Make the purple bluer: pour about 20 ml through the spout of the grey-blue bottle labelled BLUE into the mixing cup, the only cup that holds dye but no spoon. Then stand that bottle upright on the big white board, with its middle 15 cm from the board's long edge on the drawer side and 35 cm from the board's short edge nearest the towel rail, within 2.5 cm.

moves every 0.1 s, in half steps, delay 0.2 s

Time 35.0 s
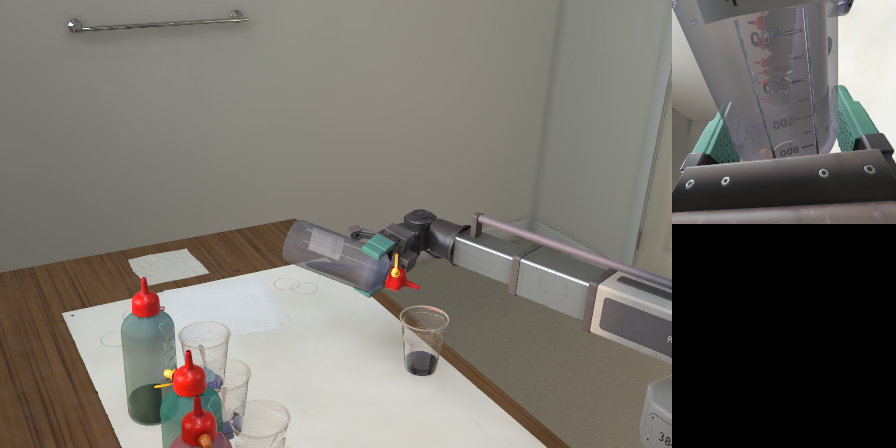C524 R521671588442511420494598518082e567665610

R496500509478506471500
R496496509478504471500
R496496509478504471500
R496496509476504470500
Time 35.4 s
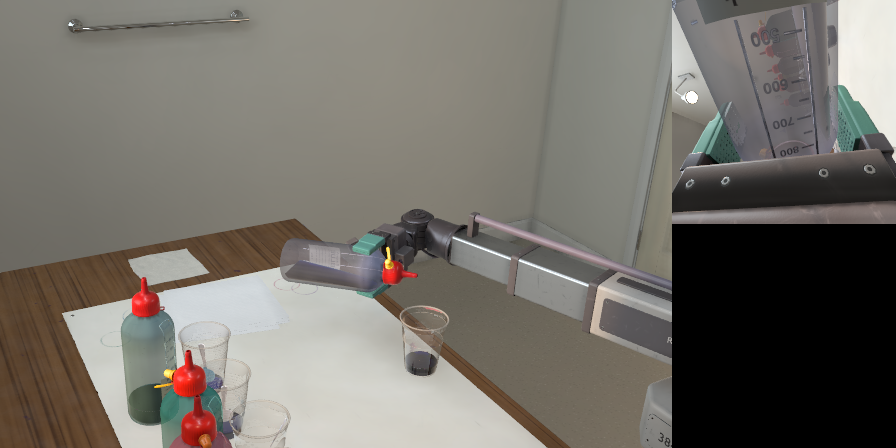C524 R519671590441512420517599502082e566665612

R496496509475504472500
R496496509477504472500
R496496509477504472500
R496494509475504472500
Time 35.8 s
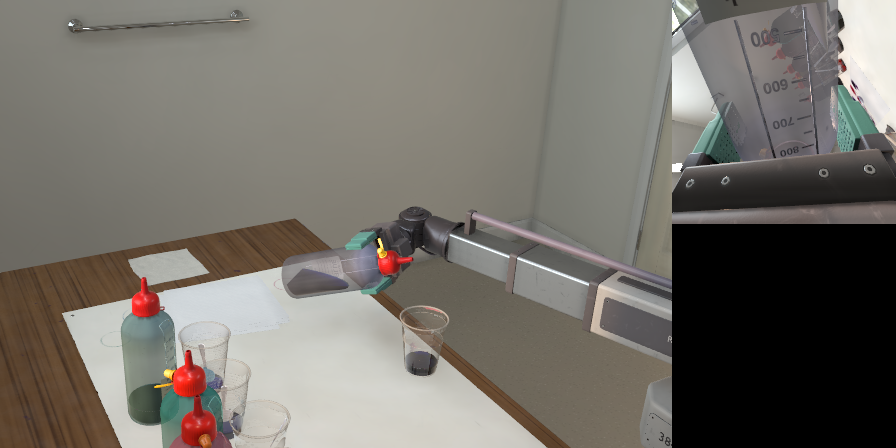C524 R518671592442510419538591484082e565665614

R495498511475504472500
R495498513478504471500
R495496513478504471500
R495496513476504470500
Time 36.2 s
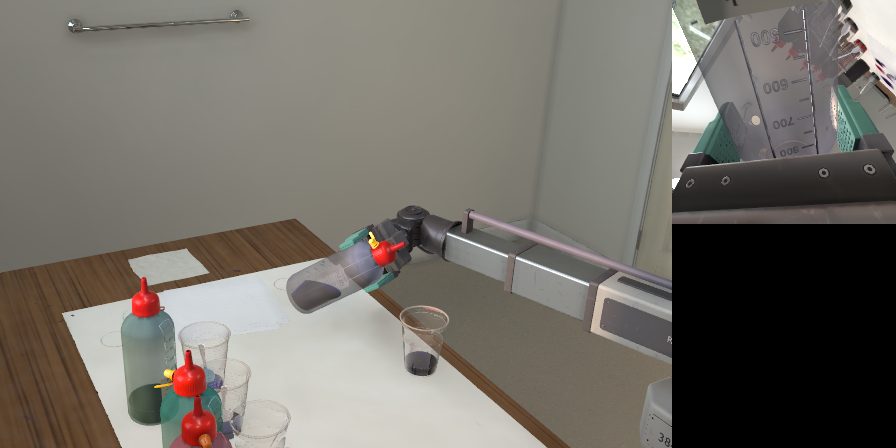C524 R518670594442509419557576468082e564665616

R495496513478504471500
R495498515478504471500
R495498515478504471500
R494498517478504471500
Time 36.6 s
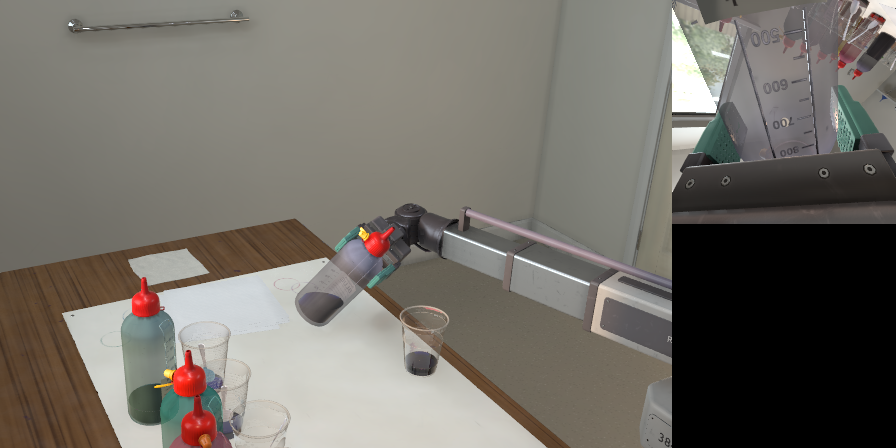C524 R516670597442509419571555455082e563665619

R494498519478504469500
R493500521478504469500
R493502523478504469500
R489508524482504469500
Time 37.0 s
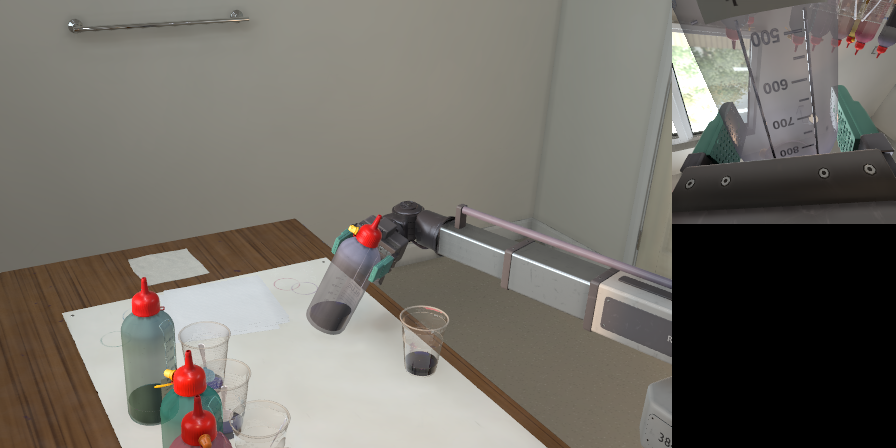C524 R515670600442509419579528446082e561665623

R485514521488506471500
R482524506497504475500
R483530492506502481500
R485528486511500488500
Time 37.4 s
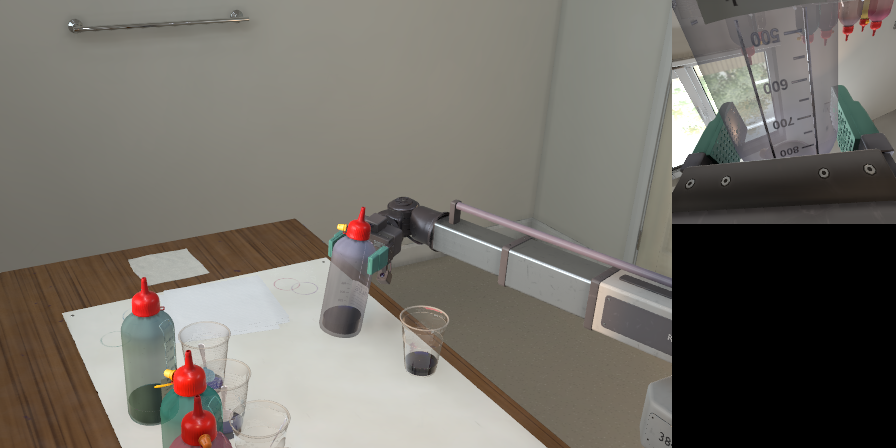C524 R513672605441513420581504441082e558665626

R490522488512500492500
R494514490507500495500
R495508493505500497500
hold
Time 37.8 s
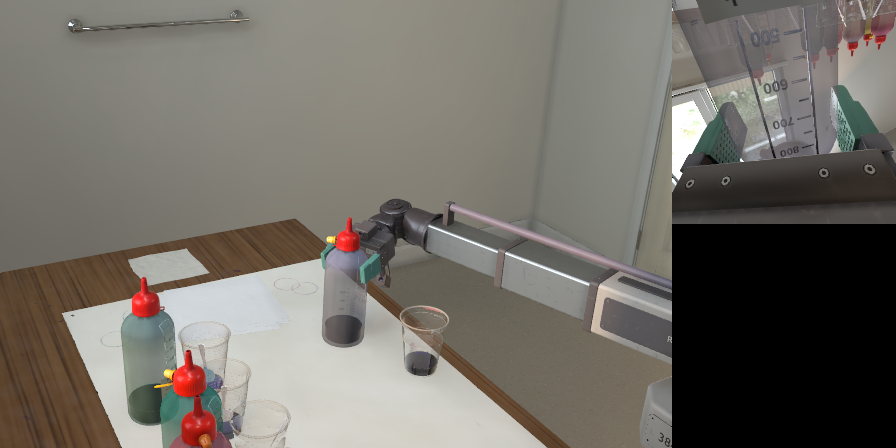C524 R510677602443524421581501441082e556665623

hold
hold
R500502498500500498512
hold
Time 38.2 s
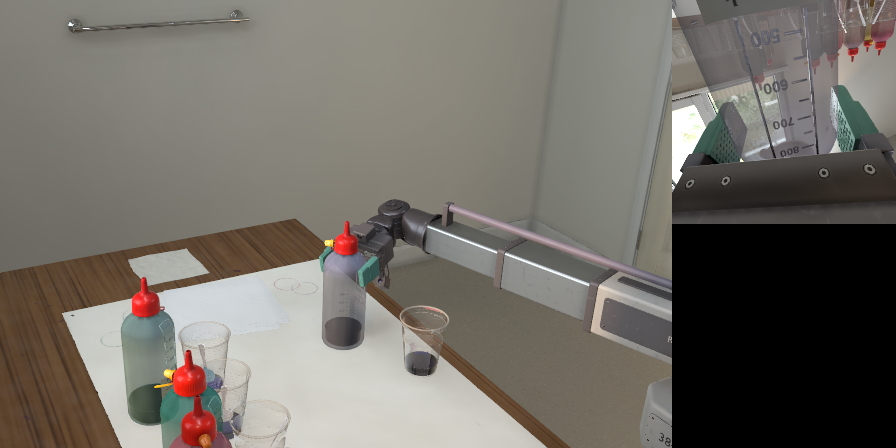C524 R510677602443525422581501441082e556665623

hold
R498502500
hold
R500500500
